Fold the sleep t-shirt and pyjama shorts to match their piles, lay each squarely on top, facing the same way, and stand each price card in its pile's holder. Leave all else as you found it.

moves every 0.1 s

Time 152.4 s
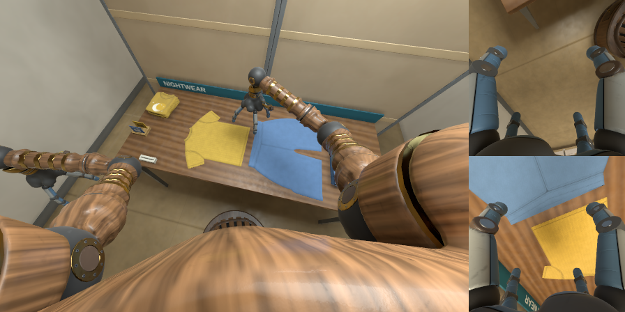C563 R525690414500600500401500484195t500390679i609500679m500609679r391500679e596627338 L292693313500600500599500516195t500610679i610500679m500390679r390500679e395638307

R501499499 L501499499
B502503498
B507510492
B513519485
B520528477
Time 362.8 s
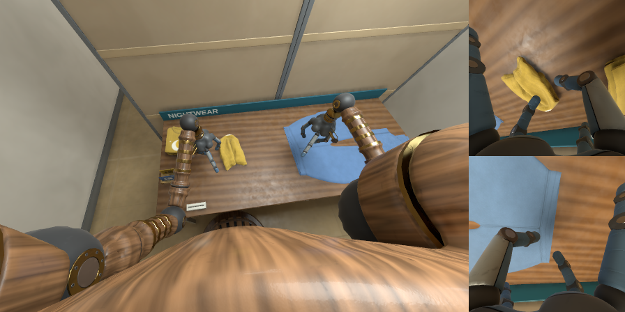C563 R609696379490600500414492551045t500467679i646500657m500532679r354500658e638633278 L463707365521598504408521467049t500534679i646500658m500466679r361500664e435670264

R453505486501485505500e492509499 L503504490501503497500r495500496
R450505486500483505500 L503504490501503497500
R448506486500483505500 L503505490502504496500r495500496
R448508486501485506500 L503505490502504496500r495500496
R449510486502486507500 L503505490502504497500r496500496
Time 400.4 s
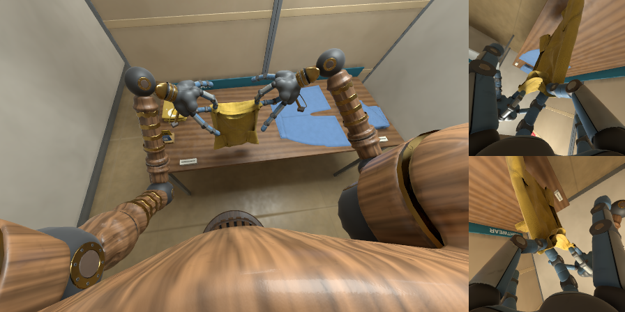C563 R526627382427568508433432471000t500488676i623500675m500508673r385500677e629632304 L476627374567568529427568507000t500511676i615500677m499492674r384500677e423660289

L499500497
hold
hold
R499500499 L499500498
R499505499 L499505498
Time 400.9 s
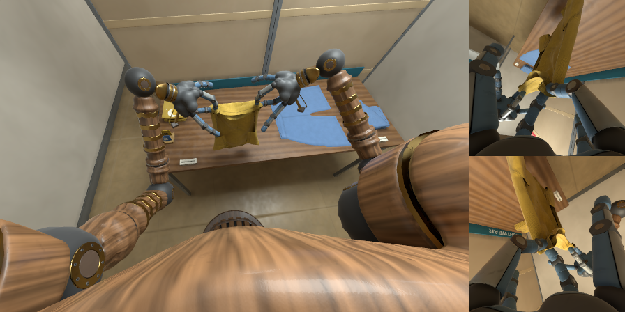C563 R526628381427568508433432471000t500488676i623500675m500508673r385500677e629632303 L476628374567569529427568507000t500511676i615500677m499492674r384500677e423660288

R499511499e499504497 L499511499
R499514500 L499515500
R499516501 L499516501
R498519502 L498519503
R498521504 L498521504
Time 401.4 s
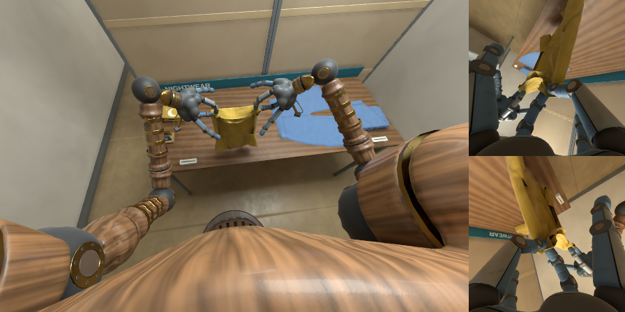C563 R525637383427568507433431471000t500488676i623500675m500508673r385500677e627636300 L476637376567568529427568507000t500511676i615500677m499492674r384500677e424663283

R498523506499500499500 L498523506499500500500
R498524510499501498500 L497524510498500501500
R496525517498501497500e495497512 L496526517498499502500
R495527524498501496500e495492520 L495527524497499503500
R494529531497501495500 L495528531496499503500
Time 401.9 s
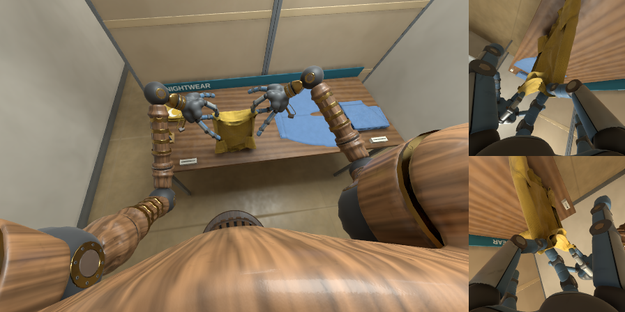C563 R524652393430572505430434474000t500488676i623500675m500508673r385500677e623637304 L474652386565572525425566504000t500511676i615500677m499492674r384500677e424663283

R493529535497501495500 L494529536496499503500
R493530537498501495500 L493531537497498503500
R493532536499501496500 L493532535497498503500
R494533534499501497500e483492526 L493533534498499503500
R494533533499502497500e482492525 L494533533499499502500
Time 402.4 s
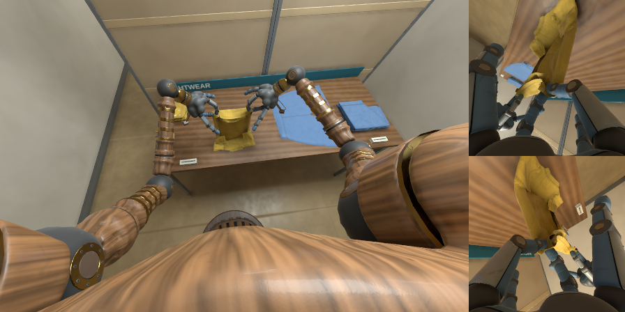C563 R521671413435576501425437478000t500488676i623500675m500508673r385500677e615633319 L471671406561576520422563499000t500511676i615500677m499492674r384500677e422657293

R494532532e480493525 L494532532499499502500
R494531531500501498500 L494531531
R495529530501501497500 L495529530500498502500
R495527527501501497500 L495527527500498502500
R496523524 L495523524501499503500
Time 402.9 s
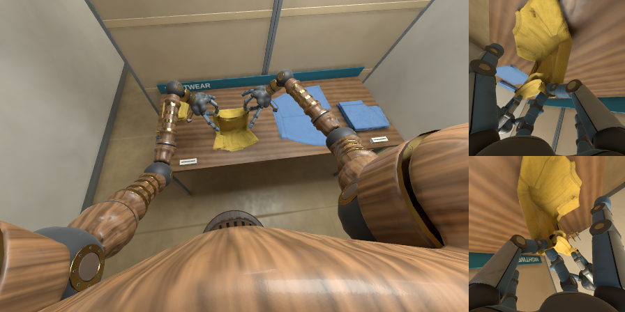C563 R518688429438579500423440479000t500488676i623500675m500508673r385500677e604629331 L469688422559579519420560496000t500511676i615500677m499492674r384500677e422649304

R496520521502501498500 L496520521501499503500
R496517518502502497500 L497517518
R497515516 L497515515501499502500
R497513513501501498500 L497513513
R497511511 L498511511
